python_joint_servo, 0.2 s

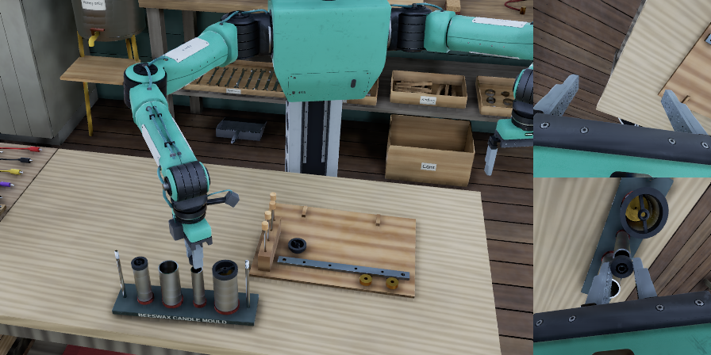R joints 94 40 -99 60 96 -86 -93, 745 -387 941, -1 0 -100, 92 39 -1, 28. L joints 101 54 -91 91 97 -97 37, 623 356 1048, 0 0 -100, 0 -100 0, 110. Torso joints 599. Camera 1808 -307 1923, -81 6 -59, 8 100 -1
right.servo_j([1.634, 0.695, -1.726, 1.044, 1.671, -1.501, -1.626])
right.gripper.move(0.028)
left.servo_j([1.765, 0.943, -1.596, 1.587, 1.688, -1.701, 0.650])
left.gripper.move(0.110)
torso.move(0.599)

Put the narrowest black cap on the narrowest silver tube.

right.servo_j([1.630, 0.696, -1.726, 1.048, 1.667, -1.497, -1.624])
right.gripper.move(0.000)
